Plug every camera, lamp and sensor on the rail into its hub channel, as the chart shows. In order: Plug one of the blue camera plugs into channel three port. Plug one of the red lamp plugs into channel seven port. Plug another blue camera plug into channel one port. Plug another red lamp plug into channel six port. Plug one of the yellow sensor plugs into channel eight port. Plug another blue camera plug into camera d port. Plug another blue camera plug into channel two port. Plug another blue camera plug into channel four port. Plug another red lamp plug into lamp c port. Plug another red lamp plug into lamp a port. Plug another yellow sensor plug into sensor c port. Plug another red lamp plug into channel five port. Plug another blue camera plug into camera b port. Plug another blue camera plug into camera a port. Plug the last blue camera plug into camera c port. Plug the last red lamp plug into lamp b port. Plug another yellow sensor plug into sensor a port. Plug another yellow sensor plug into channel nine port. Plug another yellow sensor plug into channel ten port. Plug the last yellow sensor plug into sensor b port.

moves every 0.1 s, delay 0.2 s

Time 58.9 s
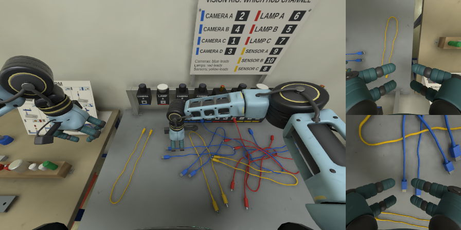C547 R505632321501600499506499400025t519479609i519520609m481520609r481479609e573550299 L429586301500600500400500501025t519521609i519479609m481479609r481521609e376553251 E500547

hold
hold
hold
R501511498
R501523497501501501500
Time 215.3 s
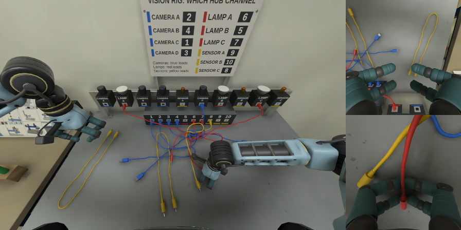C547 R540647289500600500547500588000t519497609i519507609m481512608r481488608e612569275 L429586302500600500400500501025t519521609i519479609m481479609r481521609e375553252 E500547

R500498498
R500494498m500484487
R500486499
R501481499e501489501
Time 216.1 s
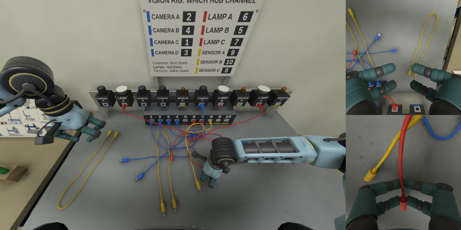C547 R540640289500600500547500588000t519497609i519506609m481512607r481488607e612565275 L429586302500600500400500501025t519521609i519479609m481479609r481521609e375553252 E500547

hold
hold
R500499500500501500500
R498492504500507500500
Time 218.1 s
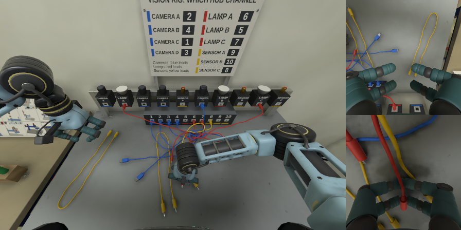C547 R512646286500600500598500482000t519497609i519506609m481512607r481488607e587578291 L429586302500600500400500501025t519521609i519479609m481479609r481521609e375553252 E500547

hold
hold
hold
hold
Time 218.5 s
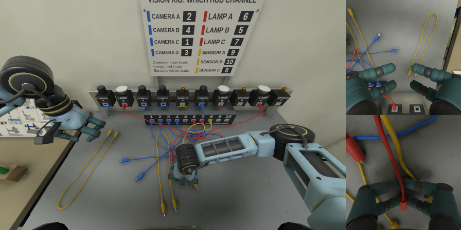C547 R512647286500600501598500483000t519497609i519506609m481512607r481488607e587578291 L429586302500600500400500501025t519521609i519479609m481479609r481521609e376553252 E500547

Ri500482483r500516487
Rt500507493i500487488m500489491r500512491
Rt500494498i500501496m500499498r500501498
Rt500488500i500512500m500507502r500493501
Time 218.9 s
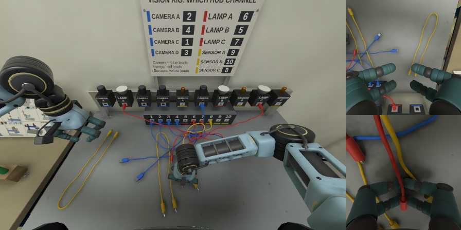C547 R512647286500600501598500483000t519497609i519506609m481512607r481488607e587578291 L429586302500600500400500501025t519521609i519479609m481479609r481521609e376553252 E500547

Rt500485501i500514501m500509502r500491502
Rt500488502m500509502r500491502
Rm500505501r500495501
Rm500501500r500499500
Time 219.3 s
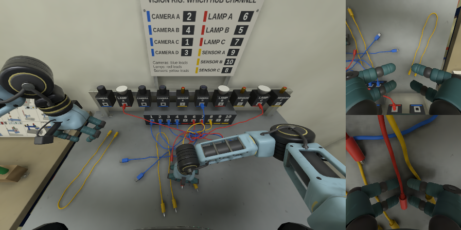C547 R512647286500600501598500483019t519482609i519518609m481519609r481481609e587578291 L429586302500600500400500501025t519521609i519479609m481479609r481521609e376553252 E500547

R501499499
R501493499
R501485499500499500500
R504476498500494500500
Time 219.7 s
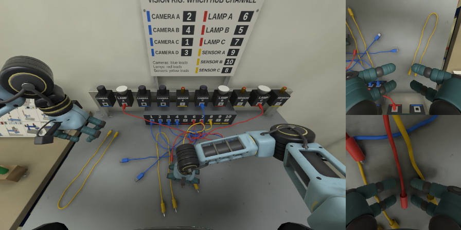C547 R512646286500600501598500483024t519480609i519520609m481521609r481479609e587578291 L429586302500600500400500501025t519521609i519479609m481479609r481521609e376553252 E500547

R508471497499487500500
R514475496499477500500
R518484496500470500500
R520492495500468500500
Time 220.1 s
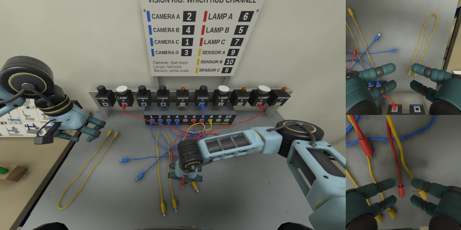C547 R514637286500600500600500497024t519480609i519520609m481521609r481479609e590573291 L429586302500600500400500501025t519521609i519479609m481479609r481521609e376553252 E500547

R519495495500469499500
R515497496499476499500
R510498497500484499500
R505499498500492500500
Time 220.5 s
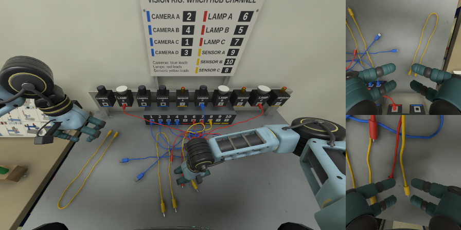C547 R520635284500600500594500534024t519480609i519520609m481521609r481479609e596569289 L429586302500600500400500501025t519521609i519479609m481479609r481521609e375553252 E500547

R503499499500496500500
hold
hold
hold
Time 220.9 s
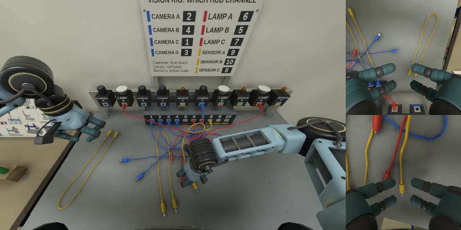C547 R522634284500600500591500541024t519480609i519520609m481521609r481479609e597568288 L429586302500600500400500501025t519521609i519479609m481479609r481521609e375553252 E500547

R501504498500503500500
R501509497500506500500
R501511497500508500500
R501510497500507500500
R501512498
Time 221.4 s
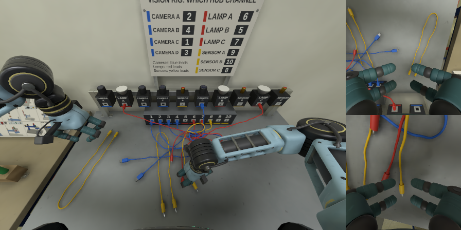C547 R522636284500600500593500537024t519480609i519520609m481521609r481479609e597569288 L429586302500600500400500501025t519521609i519479609m481479609r481521609e375553252 E500547

R501516498
R501518499
R501518499
R501516499
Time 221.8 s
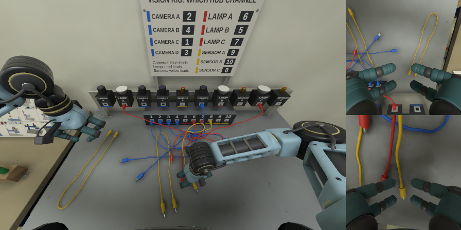C547 R522641283500600500595500532024t519480609i519520609m481521609r481479609e597572287 L429586302500600500400500501025t519521609i519479609m481479609r481521609e375553252 E500547

R501513499
R501508499
hold
R501502499
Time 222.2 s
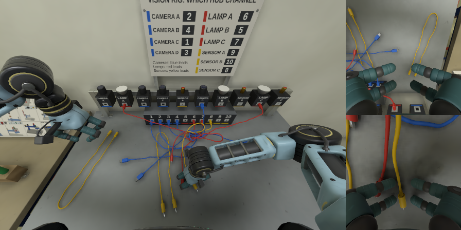C547 R522647283500600500595500533024t519480609i519520609m481521609r481479609e596574287 L429586302500600500400500501025t519521609i519479609m481479609r481521609e375553252 E500547

hold
hold
Rt500504500i500495500m500495500r500504500
hold
Rt500504500r500504500
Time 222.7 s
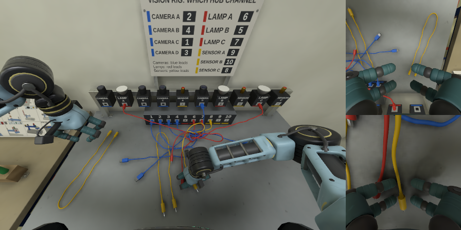C547 R522647284500600500595500533024t519480609i519520609m481520609r481480609e596574287 L429586302500600500400500501025t519521609i519479609m481479609r481521609e376553252 E500547

Rt500504501i500496501m500496501r500504501
Rt500504501i500496501m500496501r500504501
Rt500504501i500496501m500496501r500504501
Rt500504501i500495501m500500501r500500501
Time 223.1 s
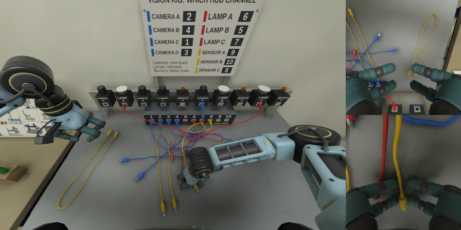C547 R522647283500600500595500533012t519486608i519514609m481515608r481485608e596574287 L429586302500600500400500501025t519521609i519479609m481479609r481521609e376553252 E500547

Rt500505500i500495500m500501500
Rt500505500i500495500
Rt500505500i500495500
Rt500502498i500497498m500497498r500503498
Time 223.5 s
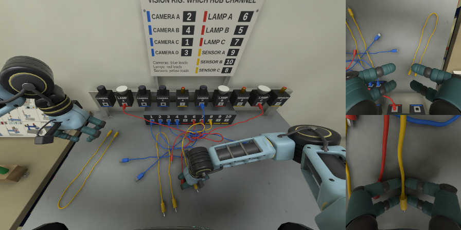C547 R522647284500600500595500533002t519491609i519509609m481514609r481486609e596574287 L429586302500600500400500501025t519521609i519479609m481479609r481521609e376553252 E500547

Rt500507495i500489492m500488493r500511493
Rt500511490i500483485m500482486r500518486
Rt500513489i500481483m500482485r500518485
R501499499
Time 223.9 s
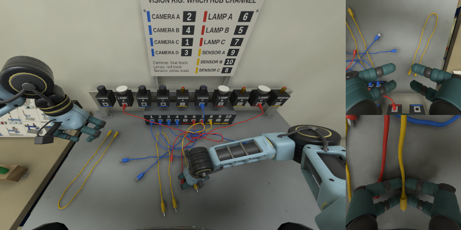C547 R522647283500600500595500533001t519492609i519509609m481512608r481488608e596574287 L429586302500600500400500501025t519521609i519479609m481479609r481521609e376553252 E500547

R501496499t500512490i500482484
R501490499
R501483499
R500480499
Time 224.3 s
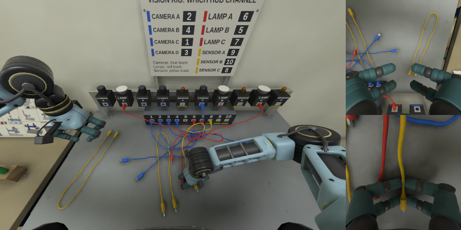C547 R522646283500600500595500533000t519492608i519508608m481512608r481488608e596574287 L429586302500600500400500501025t519521609i519479609m481479609r481521609e375553252 E500547

R500481499
R501486499
hold
hold
